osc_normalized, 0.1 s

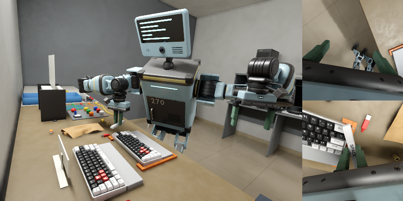R 389 -164 77, -1 0 -100, 6 -100 0, 17. L 401 431 209, 1 0 -100, 34 -94 0, 110. Base. Camera 1053 303 375, -90 -39 -20, -41 91 9

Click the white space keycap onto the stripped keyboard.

[0.034, 0.148, 0.000, 0.007, -0.003, 0.201, 0.77, 0.000, 0.000, 0.000, 0.000, 0.000, 0.000, -1.00, 0.000, 0.000, 0.000]
